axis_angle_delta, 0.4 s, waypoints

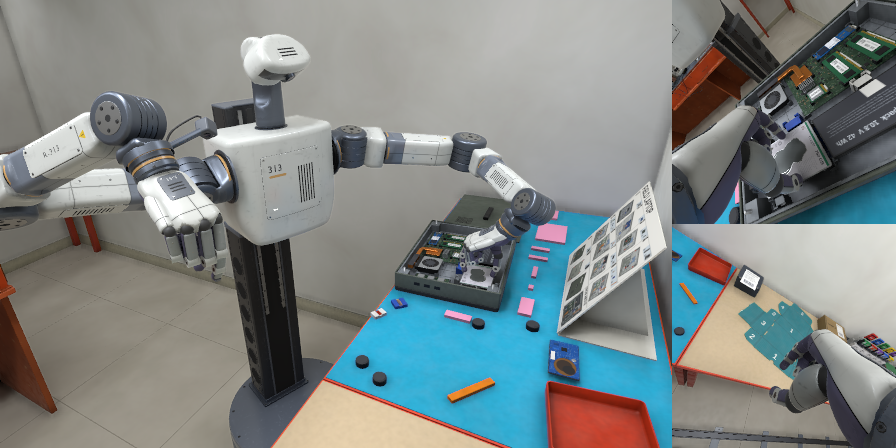R 460 -340 337, 0 0 -100, 98 18 0, 15, tips 15 25 125, 15 68 125, 6 43 74, -10 41 66, -22 39 60. L 433 346 50, 0 -1 -100, 89 45 0, 38, tips 15 -10 124, 15 -80 125, 6 -45 63, -10 -42 56, -22 -42 51. Base. Camera 991 -495 628, -74 53 -41, 60 80 -5

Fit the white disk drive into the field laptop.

right position: 0.0 0.0 0.0; gripper: 1.5; thumb: 0.0 0.1 0.0; index: 0.0 0.0 0.0; middle: 0.0 0.0 0.0; ring: 0.0 0.0 0.0; little: 0.0 0.0 0.0
left position: 0.0 0.0 -1.2; rotation: 0.70 -0.71 0.10 0.2; gripper: 2.3; thumb: 0.1 -2.2 -0.3; index: 0.2 2.0 -0.3; middle: 0.0 0.0 0.0; ring: 0.0 0.0 0.0; little: 0.1 0.1 0.0
base: 0.0 0.0 0.0
